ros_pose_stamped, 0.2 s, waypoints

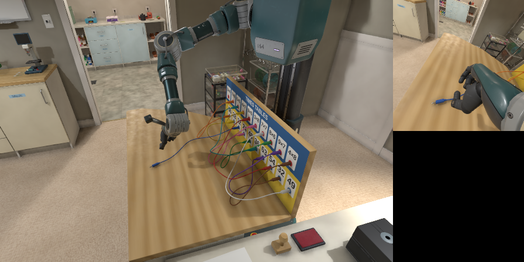R 494 -171 100, 31 -22 -93, -49 -87 4, 12, tips 17 28 106, 17 66 107, 6 43 74, -10 40 66, -22 39 59. Base. Camera 771 601 689, -43 -72 -55, -85 53 -4
pose: {position: {x: 0.4944, y: -0.1708, z: 0.1001}, orientation: {x: 0.950, y: -0.245, z: 0.179, w: 0.069}}
gripper: {position: 0.0119}
thumb: {thumb_x: 0.0170, thumb_y: 0.0280, thumb_z: 0.1061}
index: {index_x: 0.0175, index_y: 0.0664, index_z: 0.1075}
middle: {middle_x: 0.0063, middle_y: 0.0434, middle_z: 0.0739}
ring: {ring_x: -0.0098, ring_y: 0.0402, ring_z: 0.0656}
little: {little_x: -0.0215, little_y: 0.0392, little_z: 0.0594}
base: {forward: 0.0000, left: 0.0000, turn_left: 0.000}

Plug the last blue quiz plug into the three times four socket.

pose: {position: {x: 0.5165, y: -0.1631, z: 0.0620}, orientation: {x: 0.970, y: -0.103, z: 0.217, w: 0.030}}
gripper: {position: 0.0123}
thumb: {thumb_x: 0.0166, thumb_y: 0.0275, thumb_z: 0.1061}
index: {index_x: 0.0172, index_y: 0.0666, index_z: 0.1074}
middle: {middle_x: 0.0062, middle_y: 0.0436, middle_z: 0.0738}
ring: {ring_x: -0.0098, ring_y: 0.0403, ring_z: 0.0657}
little: {little_x: -0.0210, little_y: 0.0390, little_z: 0.0595}
base: {forward: -0.0001, left: 0.0001, turn_left: 0.000}
